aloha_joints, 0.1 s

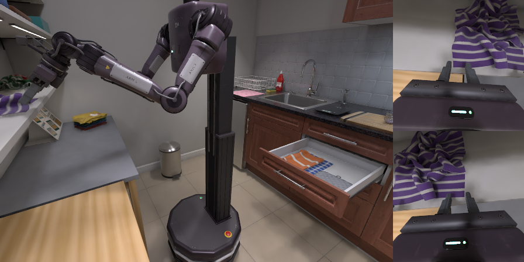R joints 36 3 -22 90 -7 -80 29, 699 -85 1233, 70 4 -71, 2 -100 -3, 34. L joints 33 4 -19 94 0 -81 21, 690 121 1231, 70 -1 -71, 2 -100 3, 34. Torso joints 939. Base. Camera 480 873 1356, -41 -82 -39, -89 45 -2
[0.575, 0.063, -0.327, 1.640, 0.006, -1.419, 0.367, 0.31, 0.634, 0.046, -0.376, 1.570, -0.119, -1.398, 0.506, 0.31, 0.939, 0.000, 0.000, 0.000]

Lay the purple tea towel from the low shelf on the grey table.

[0.598, 0.055, -0.322, 1.602, 0.004, -1.403, 0.363, 0.31, 0.657, 0.040, -0.373, 1.530, -0.118, -1.379, 0.502, 0.31, 0.939, 0.000, 0.000, 0.000]
